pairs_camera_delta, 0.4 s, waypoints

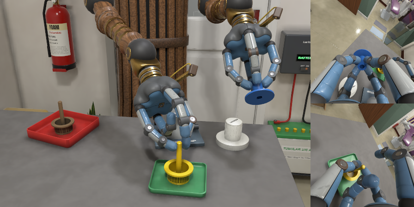R 50 91 718, 31 81 -50, -93 16 -33, 8, tips 0 -17 180, 59 0 179, 0 11 176, 26 0 114. L 251 -53 782, 3 85 -52, -24 -50 -83, 18, tips 0 19 179, 19 0 179, 0 -19 179, -19 1 178. Camera 470, -1 -92 -40

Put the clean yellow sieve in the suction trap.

R: position x=+0 y=-6 z=-2 grip=-8 thumb thumb_x=+0 thumb_y=+9 thumb_z=-5 index index_x=+0 index_y=+0 index_z=+0 middle middle_x=+0 middle_y=-6 middle_z=-3 ring ring_x=+0 ring_y=+0 ring_z=+0 | L: position x=+0 y=+0 z=+0 rotation rx=+0.2 ry=+0.2 rz=-0.2 grip=-14 thumb thumb_x=+1 thumb_y=-11 thumb_z=-5 index index_x=-15 index_y=+0 index_z=-8 middle middle_x=+1 middle_y=+15 middle_z=-8 ring ring_x=+11 ring_y=+2 ring_z=-6
